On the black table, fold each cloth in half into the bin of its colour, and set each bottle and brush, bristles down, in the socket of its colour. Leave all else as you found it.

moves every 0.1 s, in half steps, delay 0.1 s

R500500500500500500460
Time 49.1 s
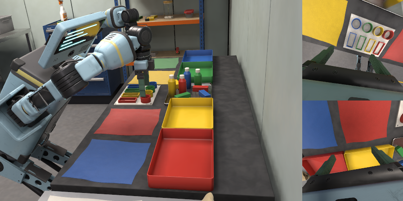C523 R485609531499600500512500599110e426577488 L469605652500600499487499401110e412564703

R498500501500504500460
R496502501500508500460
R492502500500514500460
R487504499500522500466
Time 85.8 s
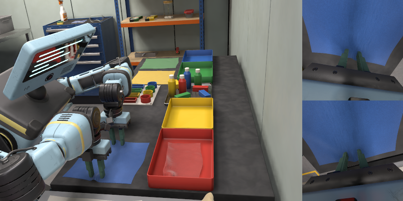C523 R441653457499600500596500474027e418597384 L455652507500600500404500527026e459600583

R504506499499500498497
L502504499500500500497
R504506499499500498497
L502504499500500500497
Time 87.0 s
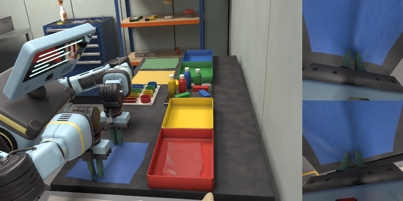C523 R442653457500600500596500473016e418598384 L455652507500600500404500526013e459600583

R503506497499500498497
L502504499500500500497
R501506498500500500497
L502504501500500500497
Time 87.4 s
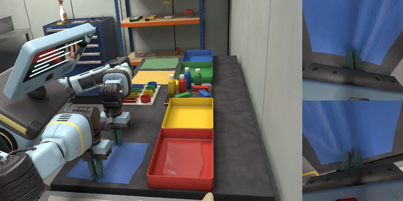C523 R442653457500600500596500473012e418598384 L455652506500600500404500526006e459600583

R503506497500500500497
hold
R501506498498500499497
hold
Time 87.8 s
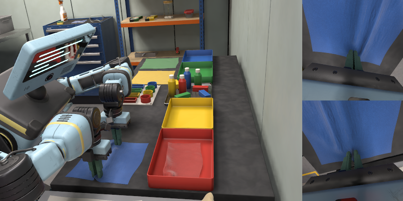C523 R442653457500600501596500473005e418598384 L455652506500600500403500526002e459600583

hold
hold
R501506498500500500497
hold
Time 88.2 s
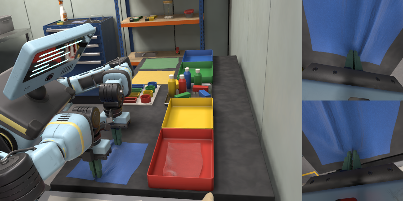C523 R442653457500600500596500473003e418598384 L455652506500600500403500526002e459600583

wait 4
R501500498 L502498501
R501492498 L502492501
R501480498e497484503 L502480501e495484497
R501470498e495478504 L502470501e494478500
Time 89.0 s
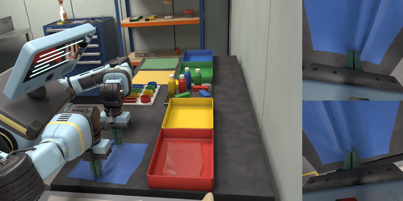C523 R442653457500600501596500473003e418597384 L455651506500600500403500526002e459600583

R504464499 L504464501e495478495
R506462498 L506462500
R506460498 L506460500
R506462498 L506462500
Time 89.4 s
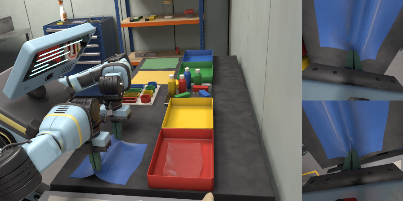C523 R443645457501600500596500473003e416593384 L456644506500600500404500526002e458595583

R508462498 L508462500
R508462500 L510462499
R510462499 L512462499
R513462501 L513462501
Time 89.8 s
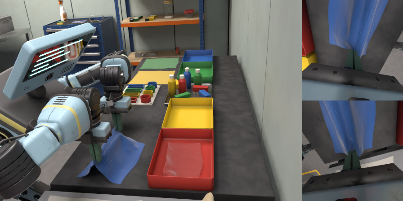C523 R445637457501600500596500473003e416590385 L458635506500600500404500526002e457592582

R515462502 L518462503
R518462503 L520462505e493480496
R520464505e504478515 L520466505e491480496
R520464505 L521466507
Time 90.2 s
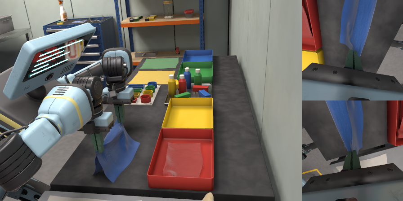C523 R449627458500600500596500474003e417586389 L462626507500600500404500527002e455587581

R520468505 L521468507
R523472506498498501500 L521472509502498499500
R524474510500496500500 L522474510502496499500
R524474512500496500500 L520474513500496500500
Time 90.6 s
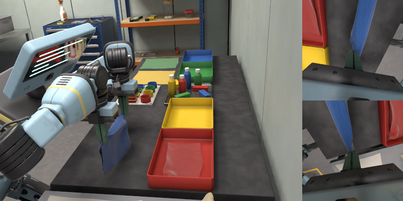C523 R453620459500600500597500474003e419583393 L467619508500600500403500526002e454585581

R525476514500496500500 L519476517500496500500
R528476517500494500500 L520476519500494500500
R528478519 L521478523500494500500
R529480521498496501500 L521480523500496500500
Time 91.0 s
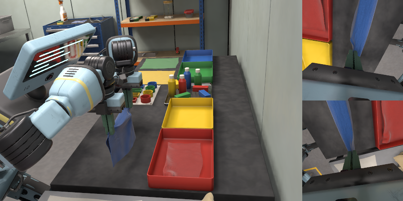C523 R459615462500600501598500478003e423580399 L471613512500600500402500522002e454583583

R527482521498496501500 L519482524502496499500
R524486518500496500500 L517486522502496499500
R518490514 L513490517
R513494509499498498500 L508494512500498500500
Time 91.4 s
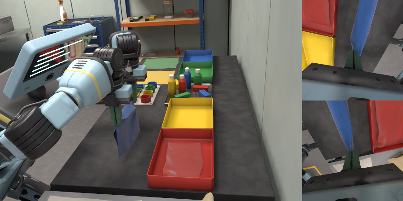C523 R464612466500600500598500480003e425579404 L475610516500600500402500520002e453583584

hold
L501500502
R500500500
hold
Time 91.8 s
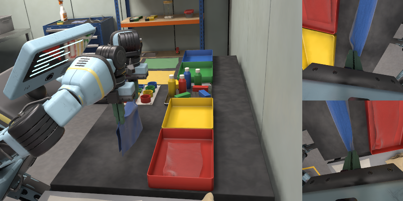C523 R466611468500600500598500481003e426579406 L476609518500600500402500519002e453583585

hold
hold
R499500498 B500501500
B500503500
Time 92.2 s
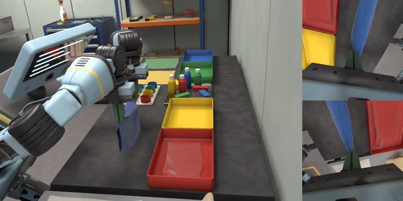C523 R466611468500600500598500481003e426579406 L476609518500600500402500519002e453583585

B500504500
B500505500
B501506500
B501508500
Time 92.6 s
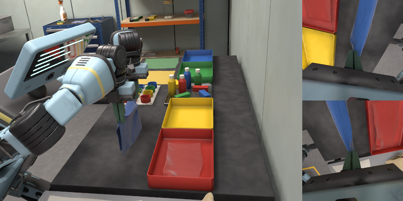C523 R466611469500600500598500481003e427579408 L476609520500600500402500519002e453583588

B500509500
B500510500
B501512500
B501513500
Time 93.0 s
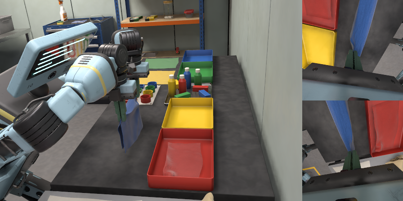C523 R467611474500600500598500481003e427579412 L476609524500600500402500519002e454583592

B501514499
B501515499
B501517500
B501518500
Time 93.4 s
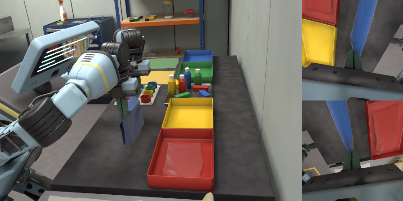C523 R468611480500600500598500481003e429579419 L478609530500600500402500519002e455583598

B501519500
B501520500
B501521500
B501522499
